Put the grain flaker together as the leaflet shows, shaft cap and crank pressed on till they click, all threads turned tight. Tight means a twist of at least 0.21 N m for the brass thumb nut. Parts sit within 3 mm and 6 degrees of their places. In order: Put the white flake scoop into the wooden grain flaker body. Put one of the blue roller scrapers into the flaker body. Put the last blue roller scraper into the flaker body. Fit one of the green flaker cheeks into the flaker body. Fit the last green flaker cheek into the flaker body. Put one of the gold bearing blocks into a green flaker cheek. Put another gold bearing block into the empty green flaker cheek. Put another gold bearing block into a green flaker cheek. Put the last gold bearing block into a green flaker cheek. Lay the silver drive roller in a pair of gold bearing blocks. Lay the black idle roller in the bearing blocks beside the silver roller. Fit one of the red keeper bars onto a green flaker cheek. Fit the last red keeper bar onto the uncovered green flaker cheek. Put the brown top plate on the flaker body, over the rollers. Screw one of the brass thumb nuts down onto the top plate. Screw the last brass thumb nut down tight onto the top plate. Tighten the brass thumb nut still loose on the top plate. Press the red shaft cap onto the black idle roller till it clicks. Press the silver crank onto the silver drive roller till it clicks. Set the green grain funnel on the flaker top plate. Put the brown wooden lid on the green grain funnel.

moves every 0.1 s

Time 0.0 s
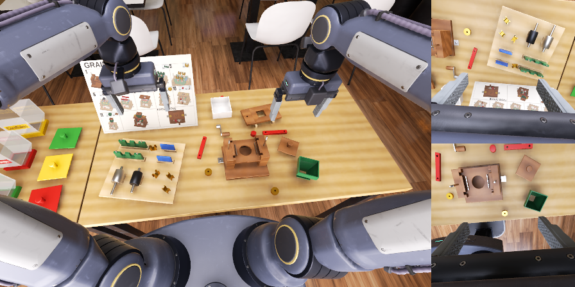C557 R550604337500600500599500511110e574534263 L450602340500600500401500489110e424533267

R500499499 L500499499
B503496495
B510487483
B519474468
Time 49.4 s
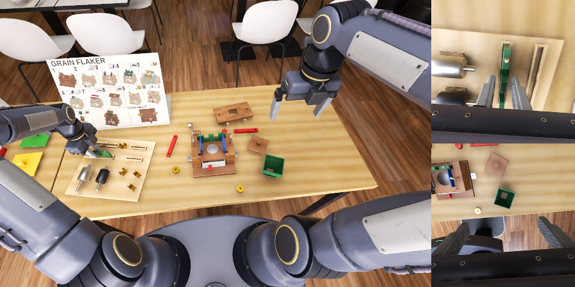C557 R550604337500600500599500511110e574534263 L378675348500600500510500600024e390565290

L501501500
hold
L501499499500500500476
hold
hold
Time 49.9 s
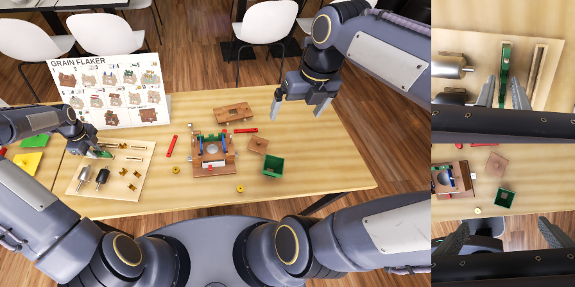C557 R550604337500600500599500511110e574534263 L379676349500600500510500600024e390565291

hold
hold
hold
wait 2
L500492499
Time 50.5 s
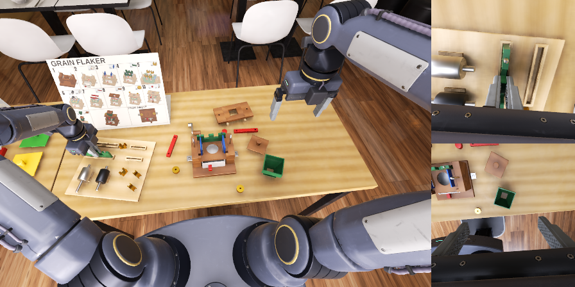C557 R550604337500600500599500511110e574534263 L379676348500600500510500600007e390565291

L503484499
L516481496500499500500
L531482492
L542485489500498500500
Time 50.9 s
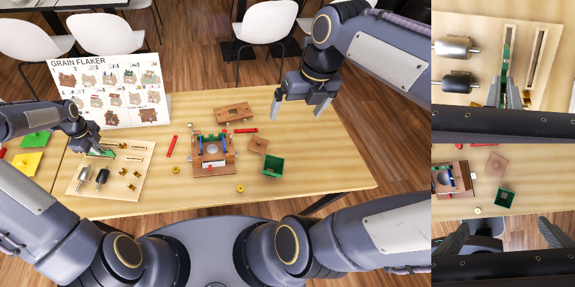C557 R550604337500600500599500511110e574534263 L385670347500600500509500600007e393559288

L549485488500497500500
L551486488500497500500
L551487488500498499500
L551487488500498499500
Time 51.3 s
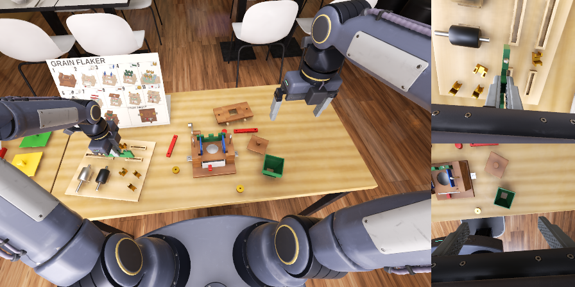C557 R550604337500600500599500511110e574534263 L408663342500600501505499600007e401551286

L551487489500497500500
L551486490500497500500
L551486492500497499500
L551486494
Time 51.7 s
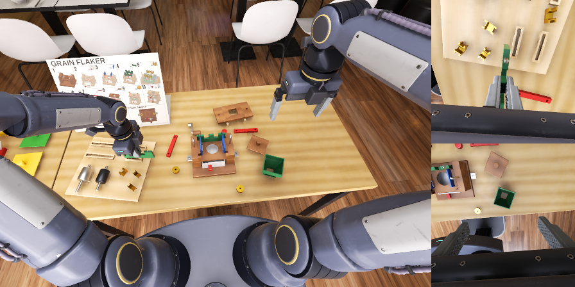C557 R550604337500600500599500511110e574534263 L427658339500600501501499600007e409545285

L551487496500498500500e515495506
L551487497500497500500
L551487498
L552486500500497499500
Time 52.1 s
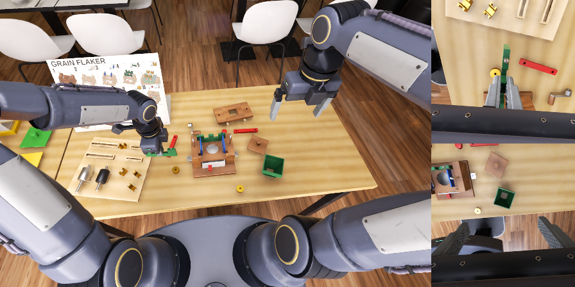C557 R550604337500600500599500511110e574534263 L449653338500600501498499600007e416543287

L552486502500497499500
L551487504500497500500
L552487505500498500500
L551487504500498500500
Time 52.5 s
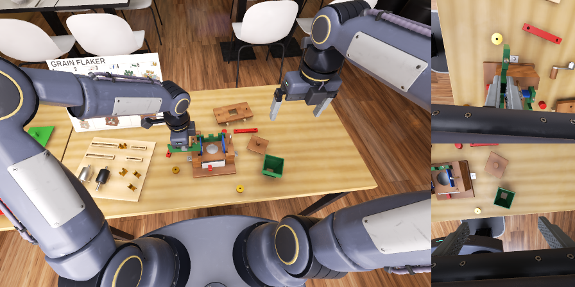C557 R550604337500600500599500511110e574534263 L473647339500600500493500600007e426543293

L550487504500497499500
L548490505
L544495505500498499500
L530506502
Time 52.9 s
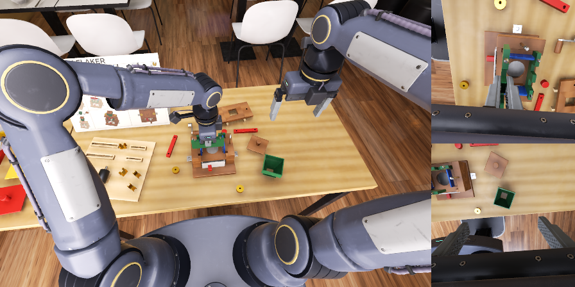C557 R550604337500600500599500511110e573534263 L493644342501600500490500599007e438546299

L516516501501499500500
L504513500
L500505499
hold
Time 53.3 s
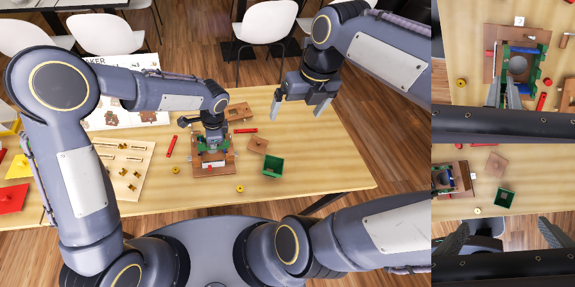C557 R550604337500600500599500511110e573534263 L495649342501600501489499599007e442548302

hold
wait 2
L498499499
hold
hold
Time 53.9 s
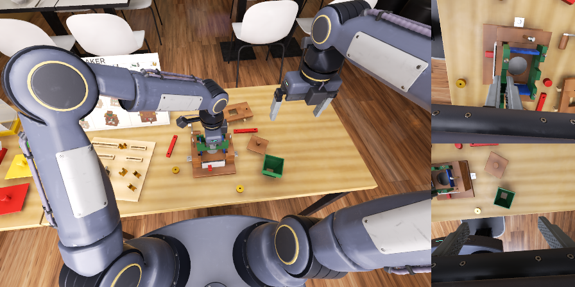C557 R550604337500600500599500511110e573534263 L495649342501600501489499599007e442548302

L499499499
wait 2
L500503499
L500507500499499500500
L500510499
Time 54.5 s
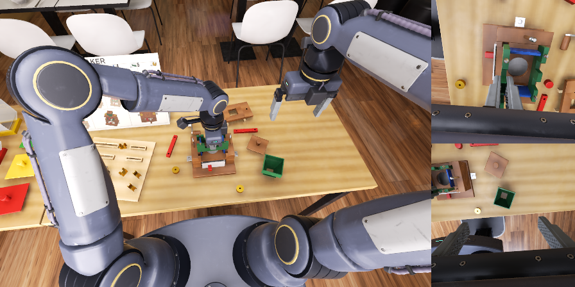C557 R550604337500600500599500511110e573534263 L495651342500600500488500599007e442548303

L499511499500500500500
L499513499
L500514499
L500514499
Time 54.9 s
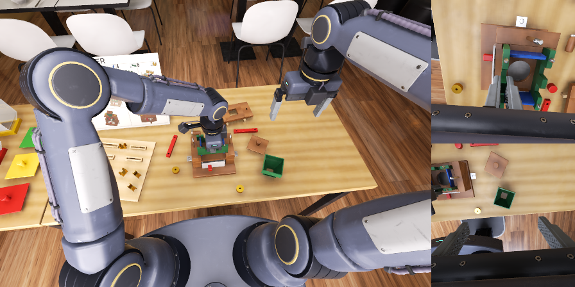C557 R550604337500600500599500511110e573534263 L495657342500600500489500599007e443550306

L499513499
L499511499
L499509499
L500504499
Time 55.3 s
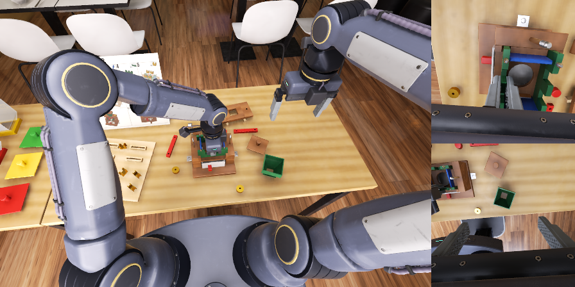C557 R550604337500600500599500511110e573534263 L495662342500600500489500599007e445552308

hold
hold
L500501499500500500511
hold
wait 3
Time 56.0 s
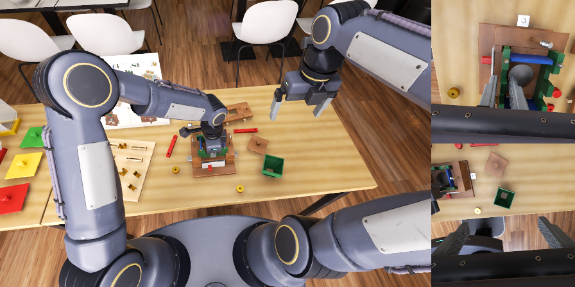C557 R550604337500600500599500511110e573534263 L495662342500600500489500599018e445553308

hold
L499490499
L499475499
L491468497500500500511
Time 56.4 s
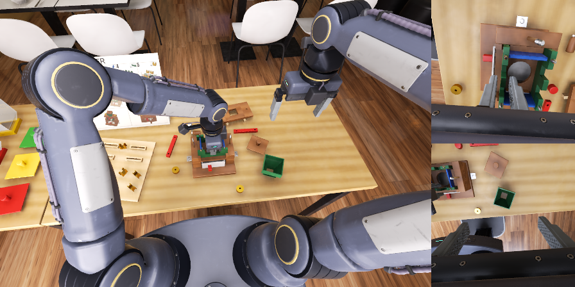C557 R550604337500600500599500511110e573534263 L495656342501600500489500599018e444551306

L475475494
L459488491500499500500
L450501489
L447508489500499500500
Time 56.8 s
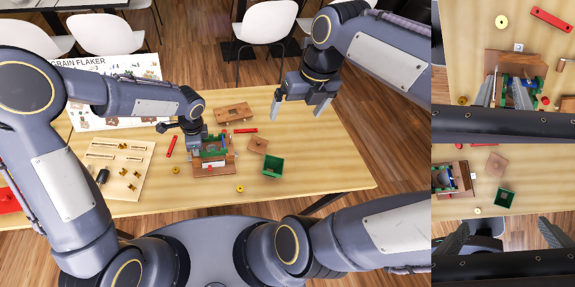C557 R550604337500600500599500511110e574534263 L477652338501600500488500599029e433545298

L447510489
L447511491500499500500
L447511494500499500500
L446511498
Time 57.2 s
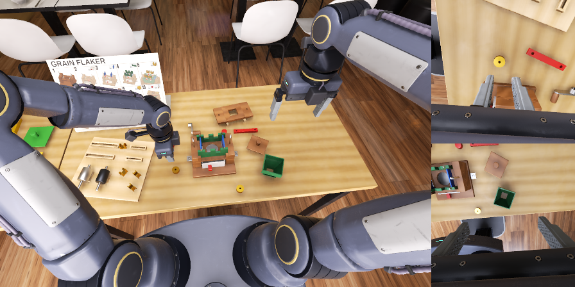C557 R550604337500600500599500511110e574534263 L455657336501600500486500599029e421544291

L447511502500499501500
L448511508
L448511513500499500500
L449511518500499500500
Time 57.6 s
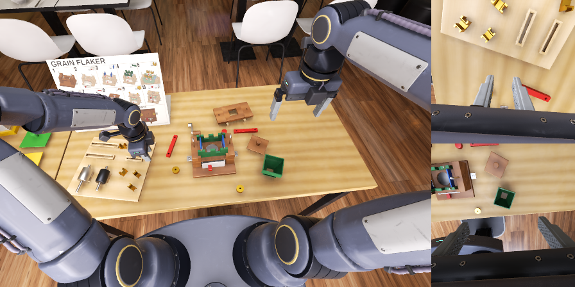C557 R550604337500600500599500511110e574534263 L433662340501600500485500599029e412546289

L451511522
L454510525500499501500
L455510527
L456510528500499500500
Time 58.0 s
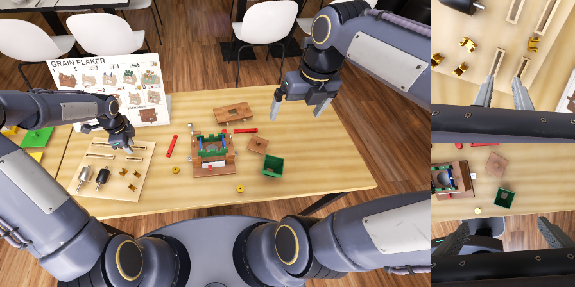C557 R550604337500600500599500511110e574534263 L416666349500600500484500599029e405554294

L456510528500499500500
L463513524
L476517515
L487515507
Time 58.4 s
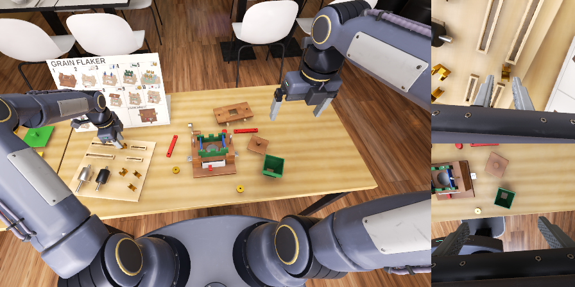C557 R550604337500600500599500511110e574534263 L400673359501600499483501599029e399563299

L495507503501499501500
L500501500
hold
L501499499500500500500
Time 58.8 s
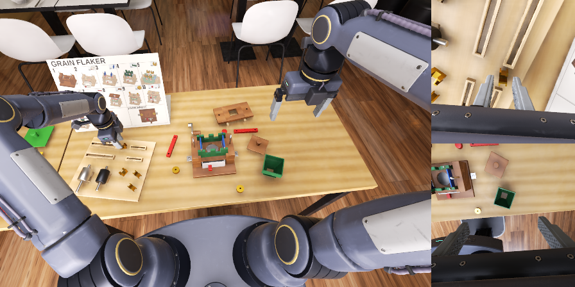C557 R550604337500600500599500511110e574534263 L399674360500600500482500598029e399565300

L501503500
L503510500
L503514499
L502512499
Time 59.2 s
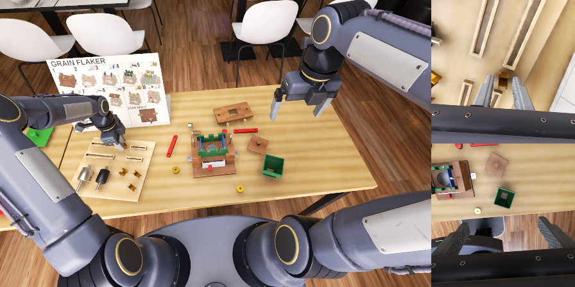C557 R550604337500600500599500511110e574534263 L400678360500600499483501598029e399567302

L501508499
hold
L500500499
L500499499500501500471
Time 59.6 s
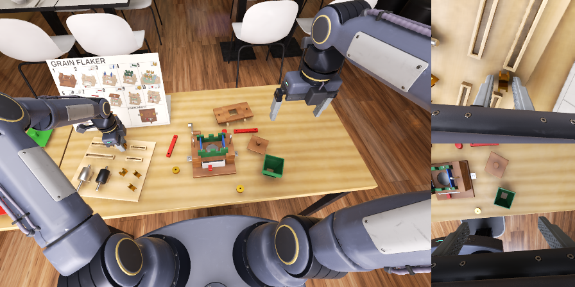C557 R550604337500600500599500511110e574534263 L400680360500600500483501598029e399568303

hold
hold
hold
hold
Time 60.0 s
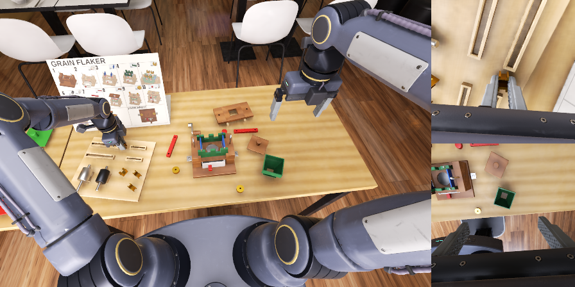C557 R550604337500600500599500511110e574534263 L400680360500600499483501599014e398568303

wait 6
L501499499
hold
hold
hold
L502483499
L506468499
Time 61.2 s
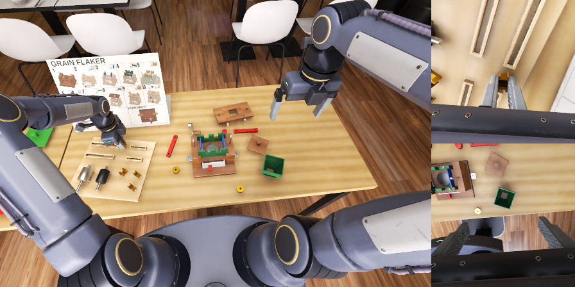C557 R550604337500600500599500511110e574534263 L401676360500600500483500599014e399566302

L519460500
L532463499
L543472499500501500500
L549481499
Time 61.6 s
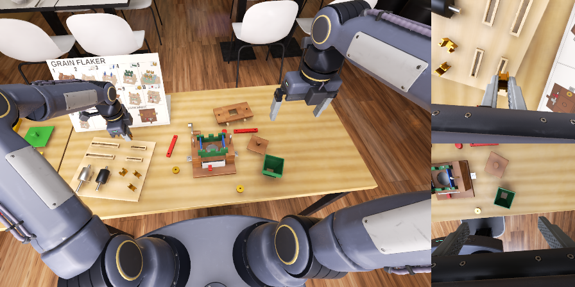C557 R550604337500600500599500511110e574534263 L415663360500600500484500599014e405557298

L553487499
L553488499500501500500
L553489498
L554489498500501499500
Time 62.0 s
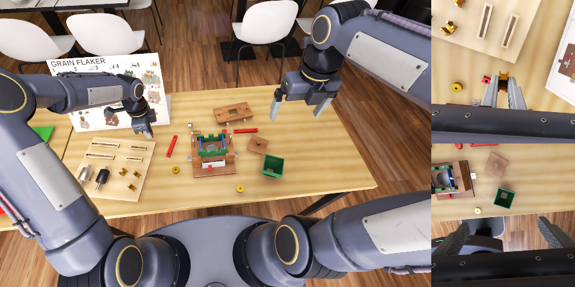C557 R550604337500600500599500511110e574534263 L437658360500600500485500599014e414553300

L554488498500501499500
L553488499
L554488499500501500500
L552489499
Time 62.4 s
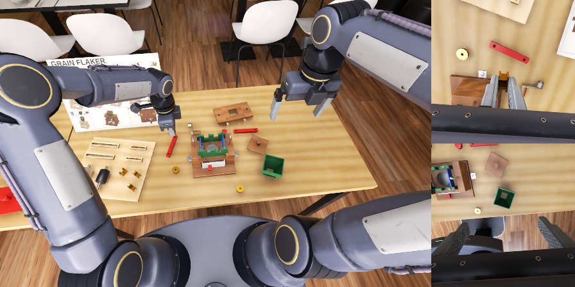C557 R550604337500600500599500511110e574534263 L460653359500600500487500599014e424552303

L552489499500501499500
L552489499500502499500
L553488498
L552489498500501500500
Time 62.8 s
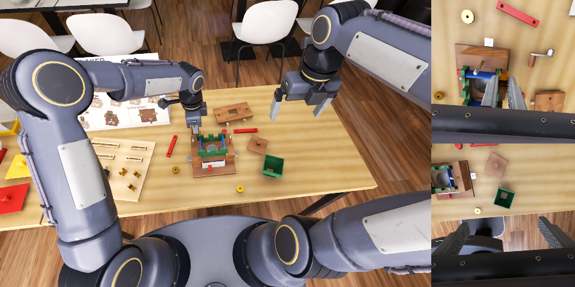C557 R550604337500600500599500511110e574534263 L479649359501600499488501599014e435552307

L550492499
L545496499500501500500
L530507499e518511511
L516516499
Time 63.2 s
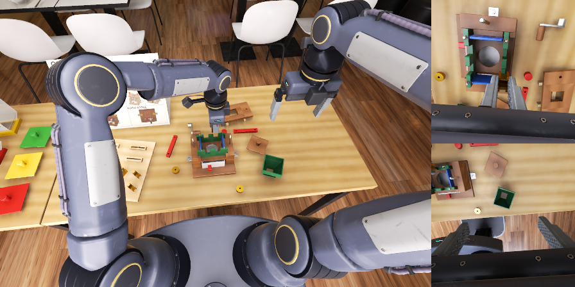C557 R550604337500600500599500511110e573534263 L498650359500600499489501599014e446555310

L504514499
hold
L499500499
hold
hold
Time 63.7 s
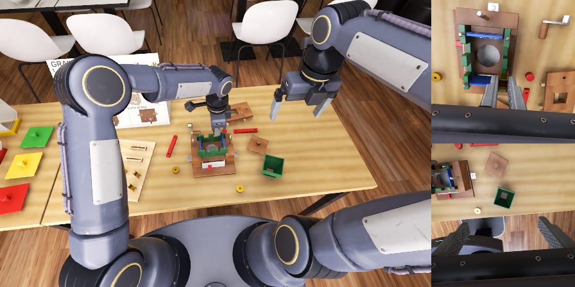C557 R550604337500600500599500511110e573534263 L498652359500600499489501599014e447557312

L498502499
L496505499500499500500
L497507499
L498508499
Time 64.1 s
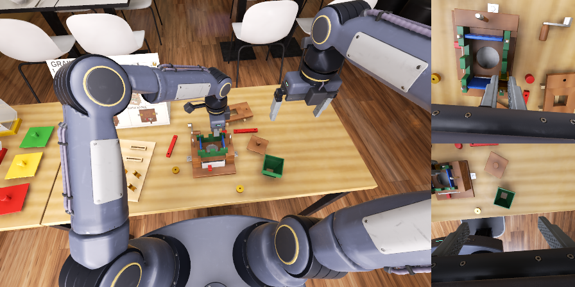C557 R550604337500600500599500511110e573534263 L498654359500600499488501599014e447558313

L499510499
L499512499
L500510499
L499507499
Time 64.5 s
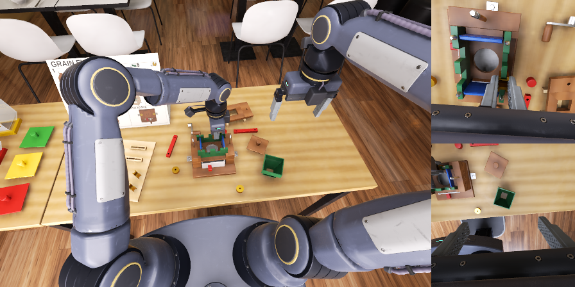C557 R550604337500600500599500511110e573534263 L498659359500600499488501599014e448560314

L499504499
hold
hold
L499501499500500500511
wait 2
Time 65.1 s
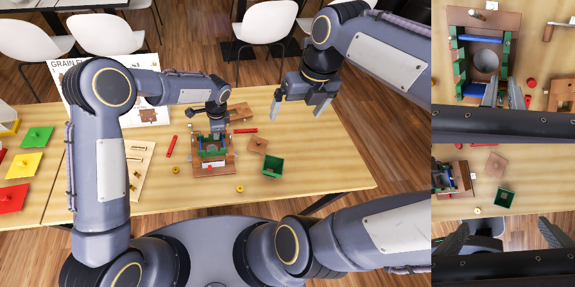C557 R550604337500600500599500511110e573534263 L498660359500600499488501599014e448560315

hold
hold
hold
L500498499
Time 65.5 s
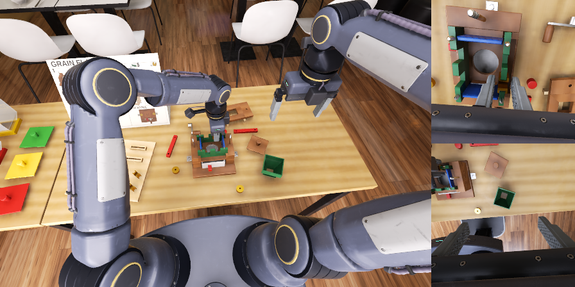C557 R550604337500600500599500511110e573534263 L497660359500600499488501599025e448560315

L500491499
L498483499500500499504
L490472500500498500500
L478467501500494500500
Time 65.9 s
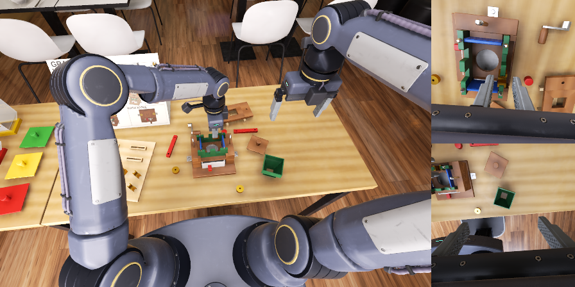C557 R550604337500600500599500511110e573534263 L496654359501600499487501599029e446557312

L463479502500490500500
L451499503500487500500
L445511504500485500500
L446514504500485500500
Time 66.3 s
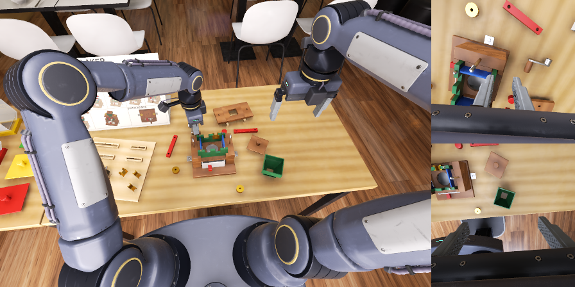C557 R550604337500600500599500511110e574534263 L475652361501600499468501595029e436553307

L447515501500486500500
L448514497500486500500
L448515491500485501500
L447515487500484501500
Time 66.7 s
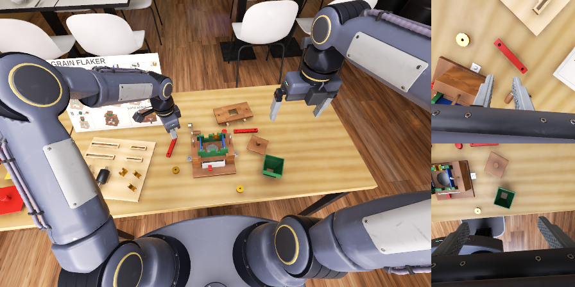C557 R550604337500600500599500511110e574534263 L456657360501600499451501587029e426552304

L449516483500485500500
L451515479500485500500
L452515475500485501500
L454515472500485501500
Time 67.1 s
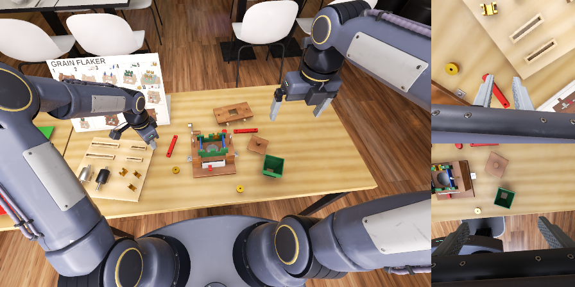C557 R550604337500600500599500511110e574534263 L433665351500600500431501572029e418551299

L455515469500485500500
L458514468500485500500
L459514467500486500500
L463513468500487500500
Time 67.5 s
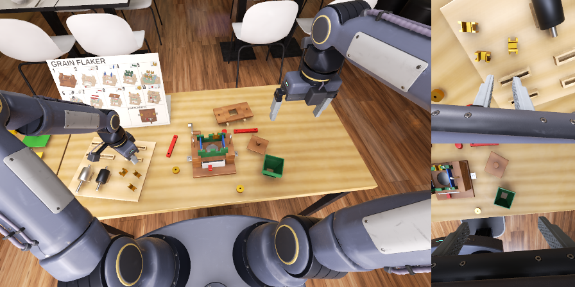C557 R550604337500600500599500511110e574534263 L415671337501600500417501556029e410549292

L468511471500488501500
L477508478500491501500
L487504488
hold
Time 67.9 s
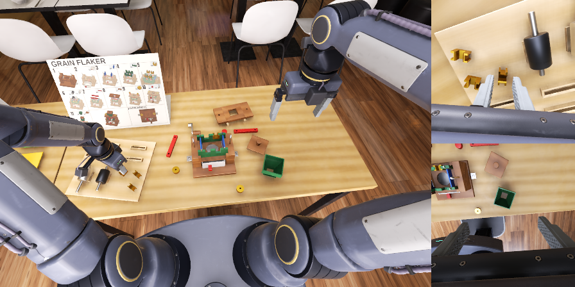C557 R550604337500600500599500511110e574534264 L407674330500600500412500547029e407549289

hold
hold
L501507500
L502514501
L502515501
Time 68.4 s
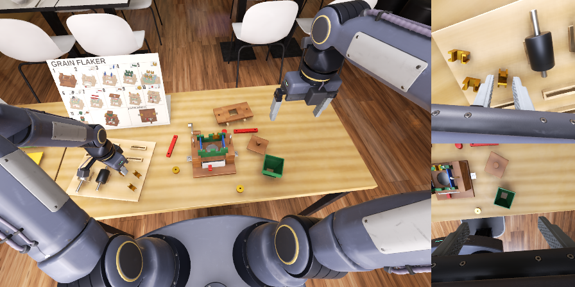C557 R550604337500600500599500511110e574534264 L407676330500600500412500547029e406551291

L501511500
hold
L500501499
hold
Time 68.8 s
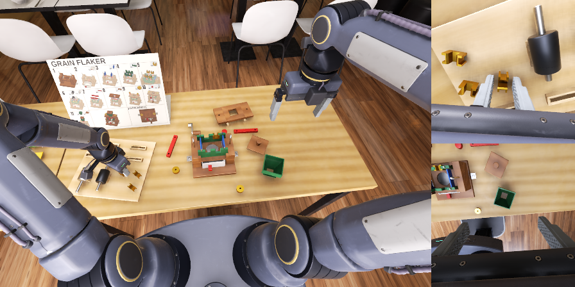C557 R550604337500600500599500511110e574534263 L408680331500600500412500547029e406553294

L501499499500500500471
hold
hold
hold
hold
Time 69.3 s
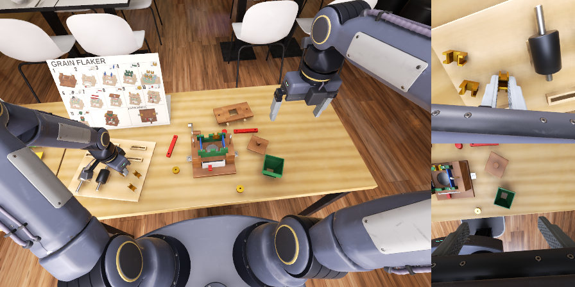C557 R550604337500600500599500511110e574534263 L408680331500600500412500547014e406553294

hold
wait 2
L507488500500502500500
L516477502500505500500
L532474504500510500500
